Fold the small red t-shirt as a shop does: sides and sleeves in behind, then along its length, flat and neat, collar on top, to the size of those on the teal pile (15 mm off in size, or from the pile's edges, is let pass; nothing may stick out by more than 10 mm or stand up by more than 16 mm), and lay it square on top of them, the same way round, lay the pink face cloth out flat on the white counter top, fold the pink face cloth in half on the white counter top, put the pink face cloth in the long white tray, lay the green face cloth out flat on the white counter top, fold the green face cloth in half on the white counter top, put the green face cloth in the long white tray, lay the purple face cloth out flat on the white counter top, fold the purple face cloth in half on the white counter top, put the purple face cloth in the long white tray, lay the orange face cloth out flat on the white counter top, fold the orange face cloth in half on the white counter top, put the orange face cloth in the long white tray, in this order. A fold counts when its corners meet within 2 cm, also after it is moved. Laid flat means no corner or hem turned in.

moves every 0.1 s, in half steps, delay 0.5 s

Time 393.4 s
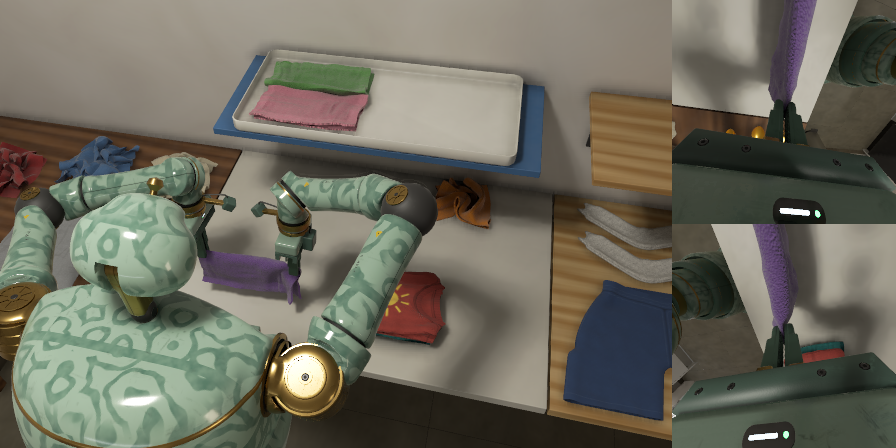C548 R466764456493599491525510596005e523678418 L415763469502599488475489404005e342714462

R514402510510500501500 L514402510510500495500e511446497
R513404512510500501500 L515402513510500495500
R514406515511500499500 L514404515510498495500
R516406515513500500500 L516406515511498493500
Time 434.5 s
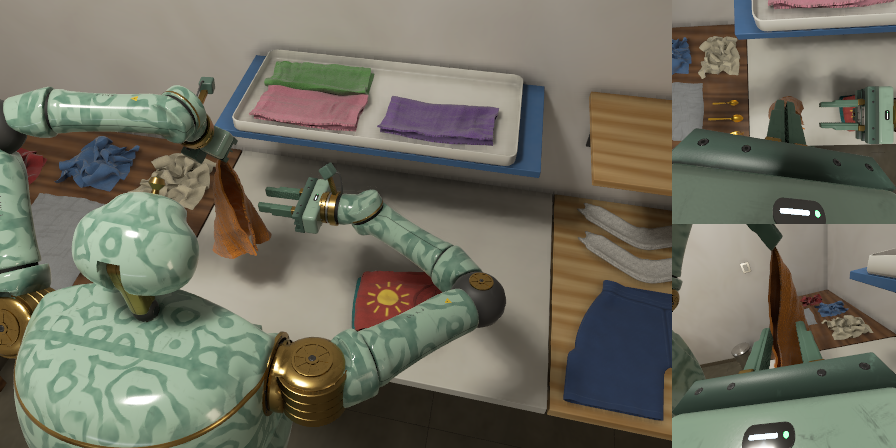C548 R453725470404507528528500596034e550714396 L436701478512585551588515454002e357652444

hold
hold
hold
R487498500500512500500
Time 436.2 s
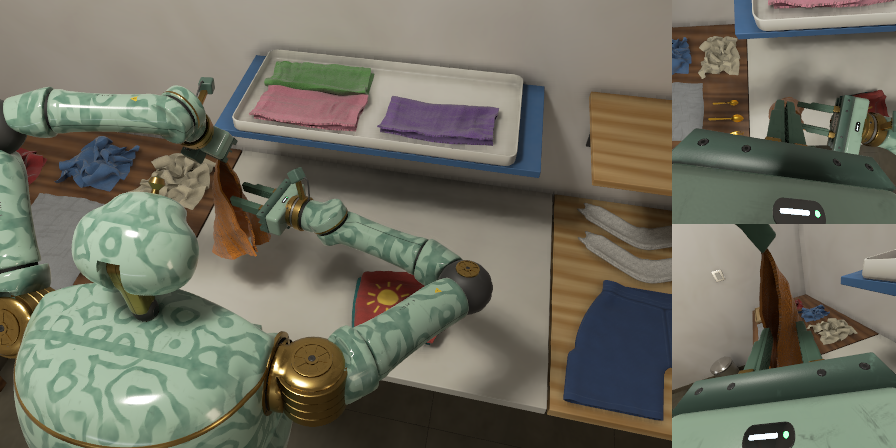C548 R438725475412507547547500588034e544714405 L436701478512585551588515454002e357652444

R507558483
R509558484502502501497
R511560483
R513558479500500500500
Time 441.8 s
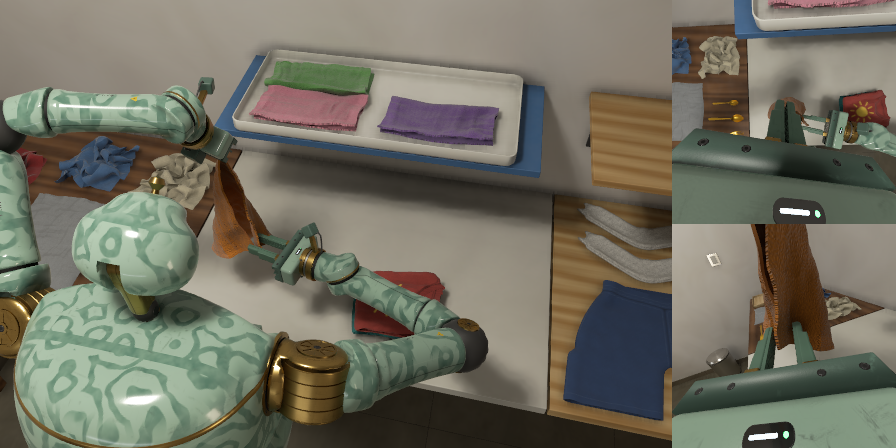C548 R445755465412507547548500588025e545739390 L436701478512585551588515454002e357652444

hold
hold
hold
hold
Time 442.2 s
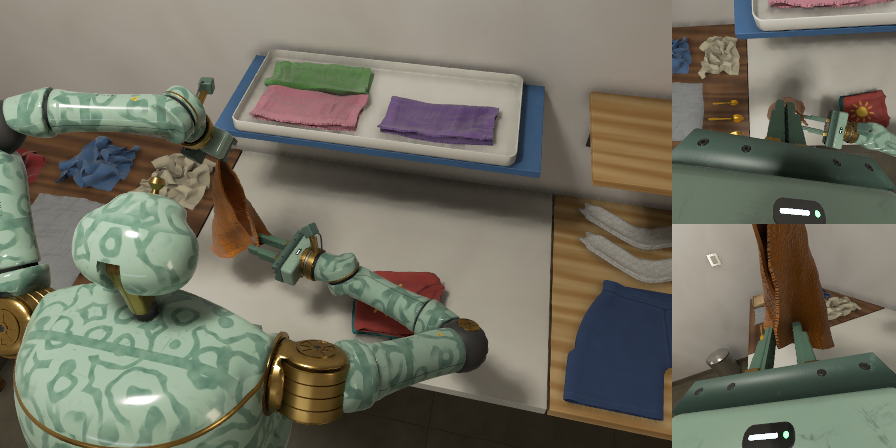C548 R445755465412507547548500588025e545739390 L436701478512585551588515454002e357652444

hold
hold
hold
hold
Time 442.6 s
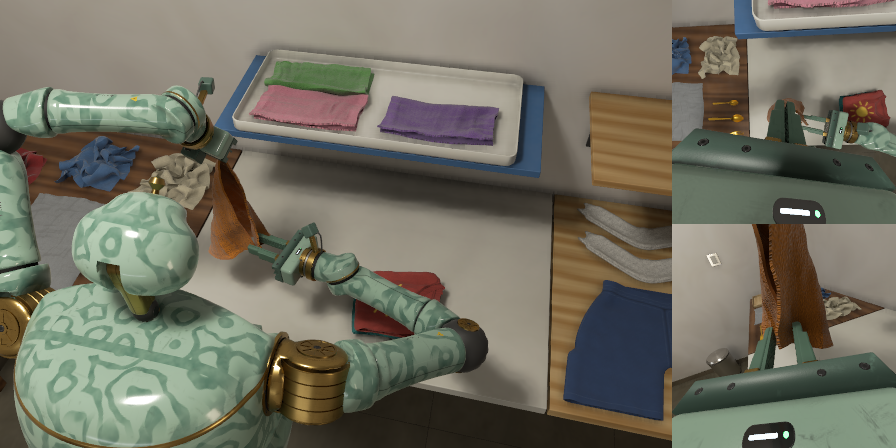C548 R445755465412507547548500588025e545739390 L436701478512585551588515454002e357652444

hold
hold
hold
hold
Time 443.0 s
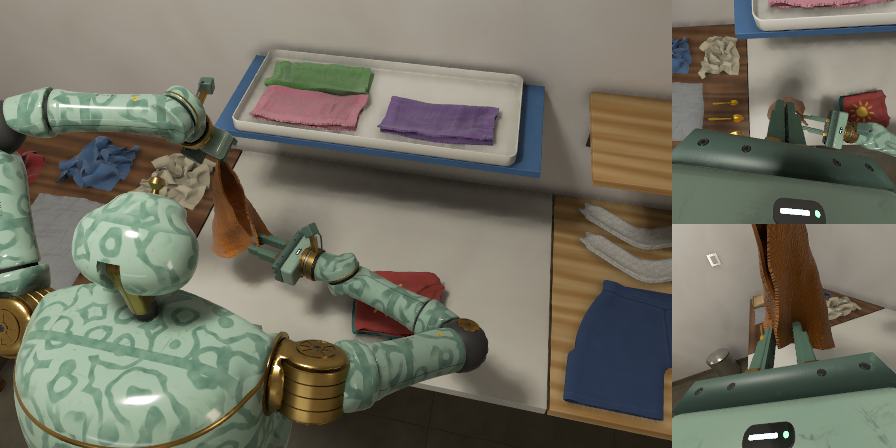C548 R444755465412507547548500588025e545739390 L436701478512585551588515454002e357652444

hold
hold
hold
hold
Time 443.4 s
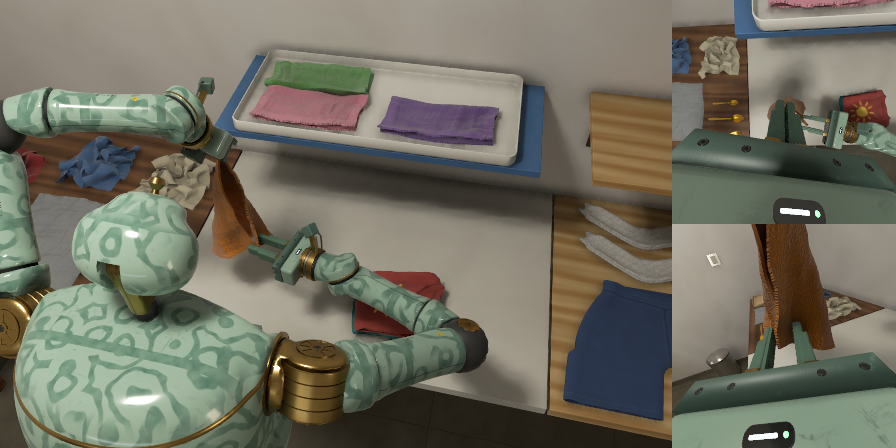C548 R444755465412507547548500588025e545739390 L436701478512585551588515454002e357652444

R506500495
R510500495
R514500494
R513500498
R511498503
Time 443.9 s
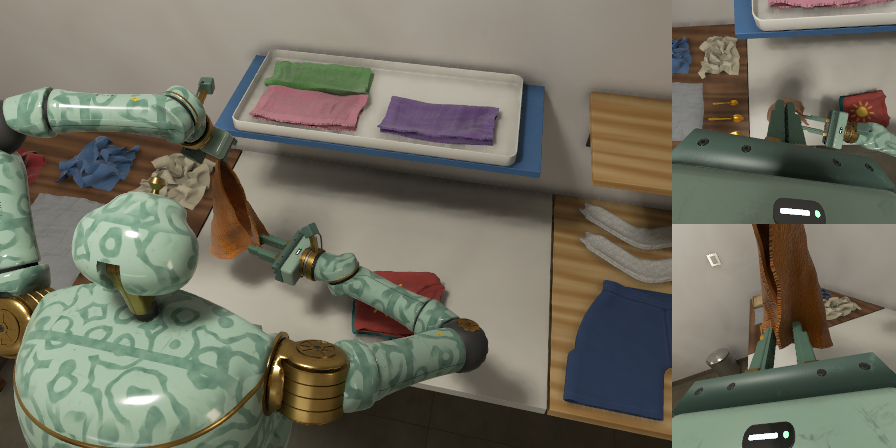C548 R444755465412507547548500588025e545739390 L436701478512585551588515454002e357652444

R510498509
R507498511
R503500509
hold
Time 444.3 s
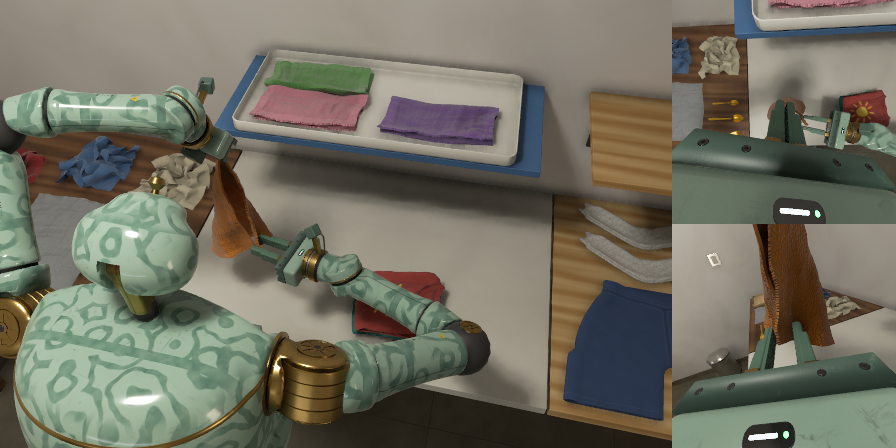C548 R447755464412507547548500588025e546739388 L436701478512585551588515454002e357652444

hold
hold
hold
hold
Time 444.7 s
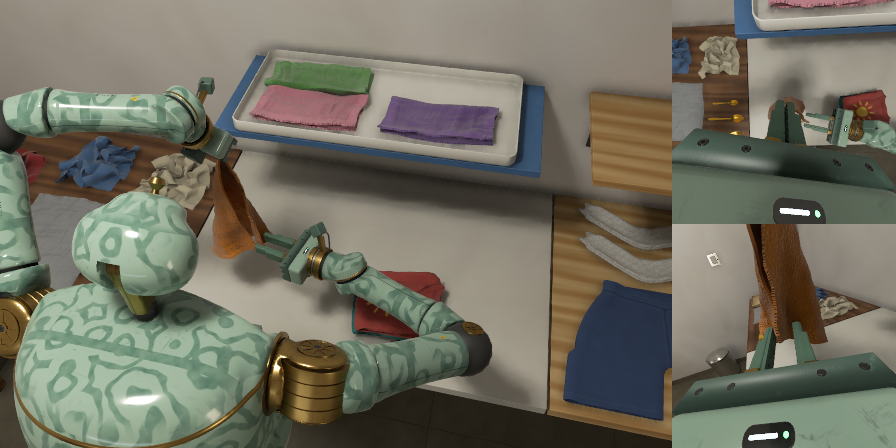C548 R449755466412507547548500588025e546739388 L436701478512585551588515454002e357652444

hold
R500498500
hold
hold
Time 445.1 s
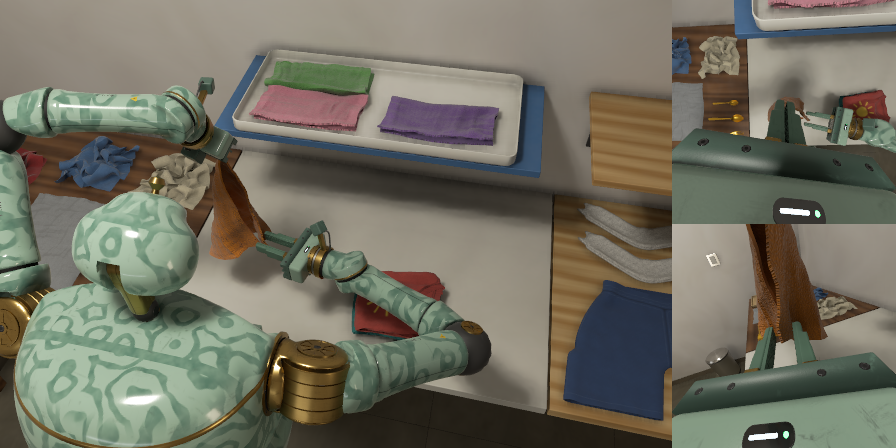C548 R449755467412507547548500588025e546739388 L436701478512585551588515454002e357652444

hold
hold
hold
hold
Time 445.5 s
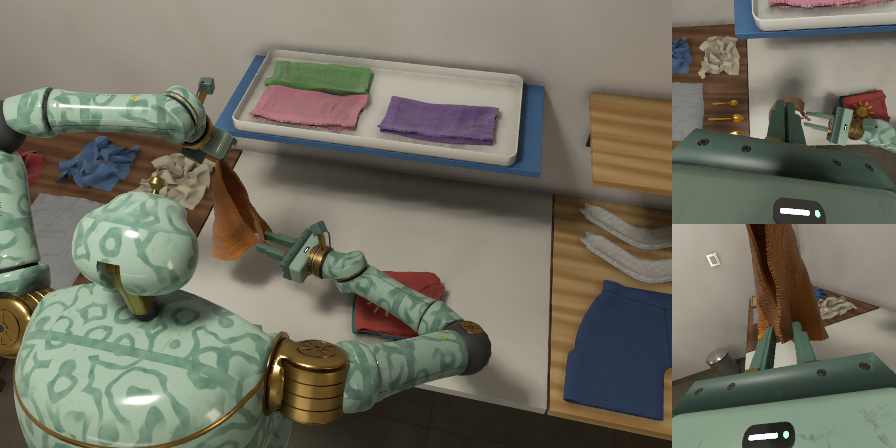C548 R449755467412507547548500588025e546739388 L436701478512585551588515454002e357652444

hold
hold
hold
hold
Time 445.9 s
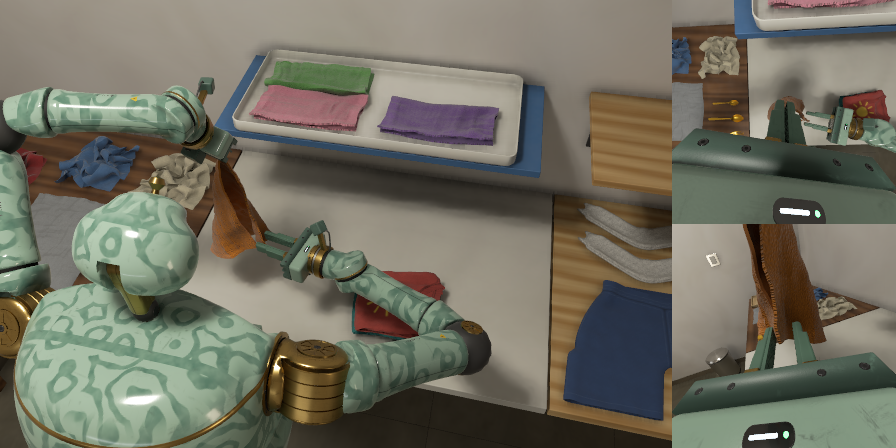C548 R449755467412507547548500588025e546739388 L436701478512585551588515454002e357652444

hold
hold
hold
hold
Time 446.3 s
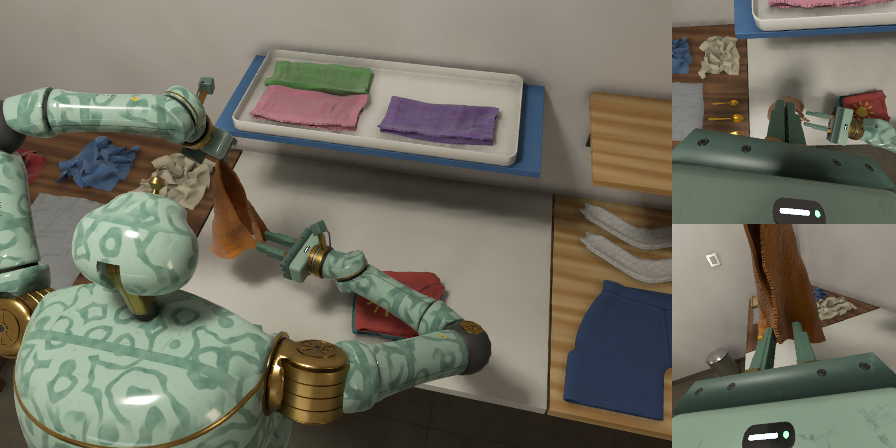C548 R449755467412507547548500588025e546739388 L436701478512585551588515454002e357652444

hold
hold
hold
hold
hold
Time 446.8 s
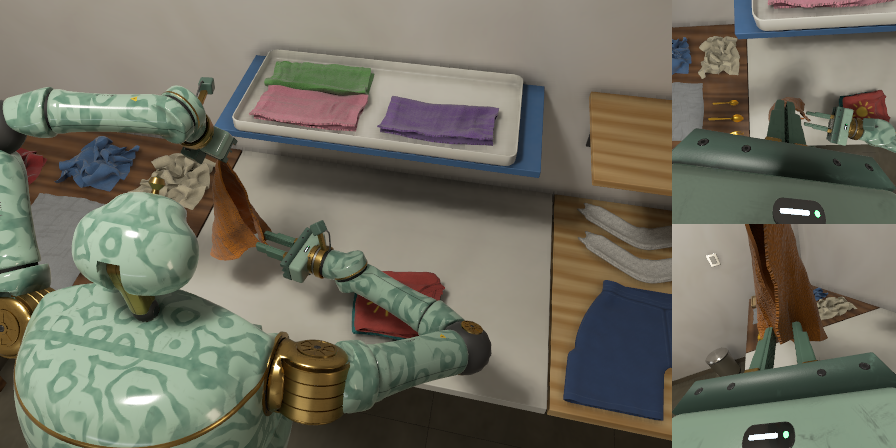C548 R449755467412507547548500588025e546739388 L436701478512585551588515454002e357652444

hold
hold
R497500497500500500492
R495500496500500500483
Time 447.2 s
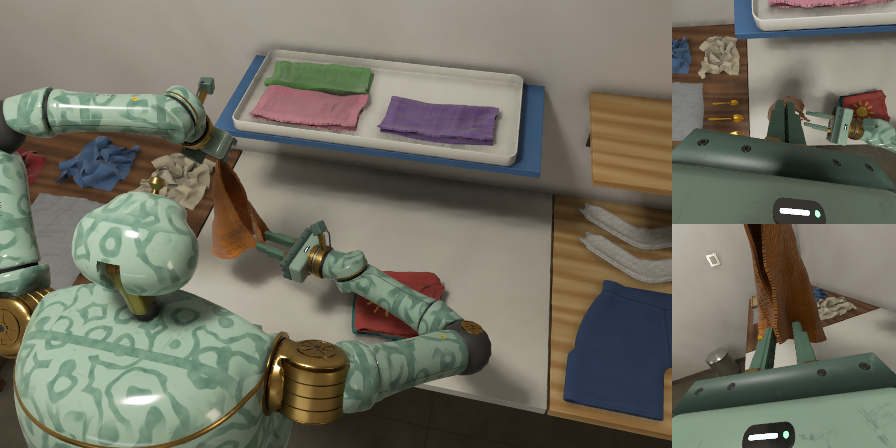C548 R449755467412507547548500588025e546739388 L436701478512585551588515454002e357652444

R493500496
R493500496
hold
hold
R500498500500500500495
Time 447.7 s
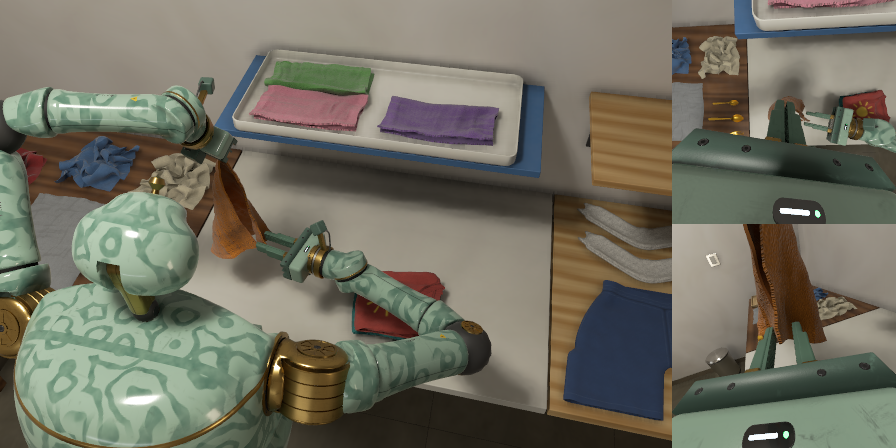C548 R448755467412507547548500588006e546739389 L436701478512585551588515454002e357652444

hold
hold
hold
hold
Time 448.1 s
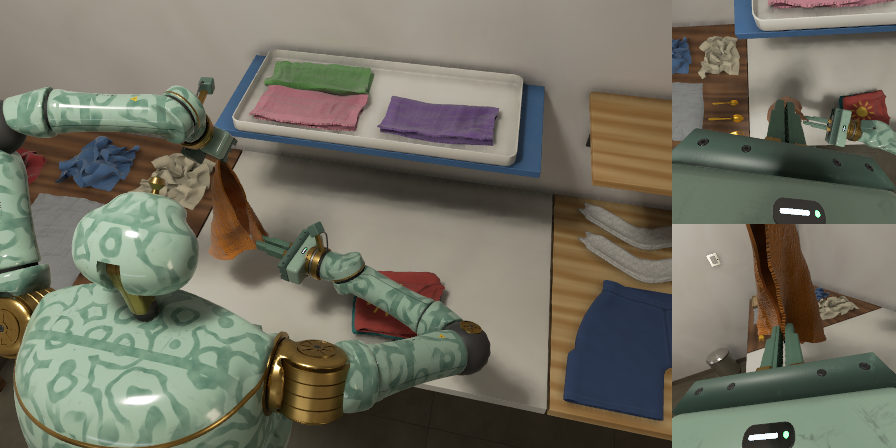C548 R447755466412507547548500588005e546739389 L436701478512585551588515454002e357652444

hold
hold
hold
hold
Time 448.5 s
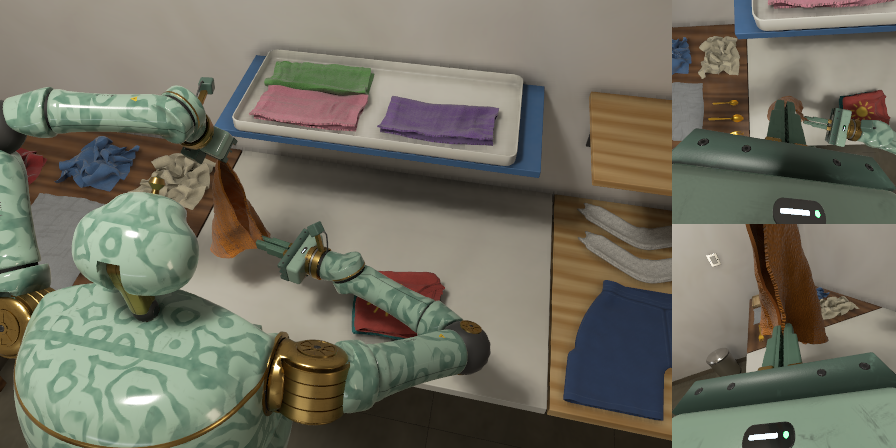C548 R447755466412507547547500588003e546739389 L436701478512585551588515454002e357652444

hold
hold
hold
R507494498500500494500 L498498499500504500500
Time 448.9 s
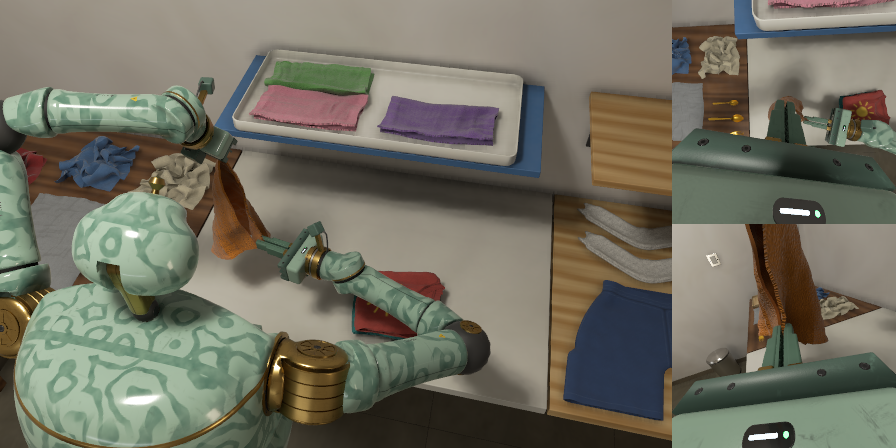C548 R447755466412507547547500588003e546739389 L436701478512585551588515454002e357652444

R516490496497500489500 L496498501502510501500
R520486496496500484500 L491500503502514499500
R521484498497502482500 L491500503502514499500
R521484498497502482500 L491500503502516501500
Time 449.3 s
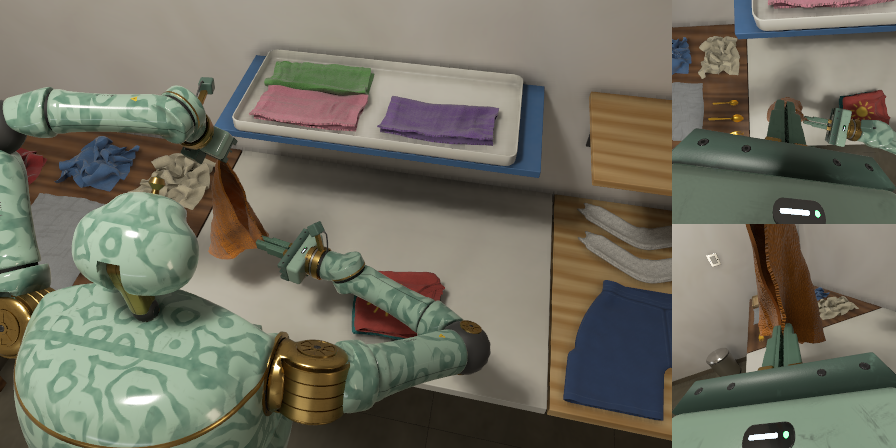C548 R447755466412507547548500588003e546739389 L436701478512585551588515454002e357652444

R524482497497500482500 L491500503504516501500
R524480497496500480500 L491502503502518501500
R523478499496502478500 L491504503502520499500
R523478501496502478500 L488504505504520499500
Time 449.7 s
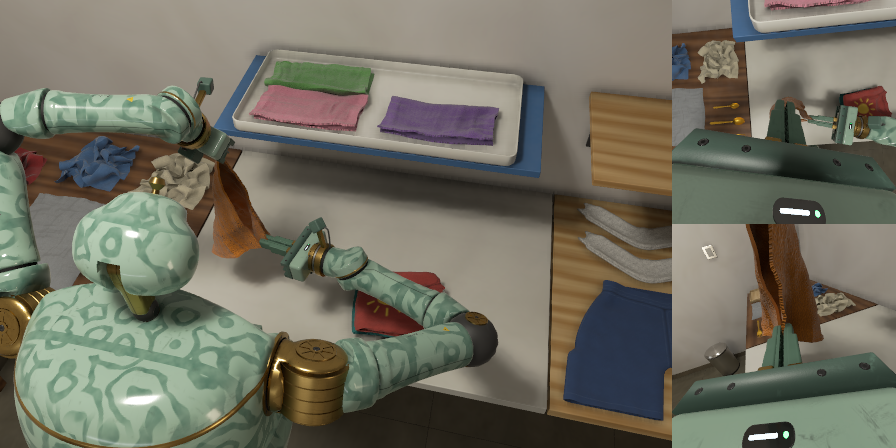C548 R451753466413515547548498588003e550728390 L435701478516585551584515448002e353654445

R523478501496500478500 L488504505504522501500
R525476501495500475500 L488506505504522501500
R523474501495502474500e480386504 L490508505502522501500e480518504
R523472501495502474500e472386502 L488508505502524499500e472534510
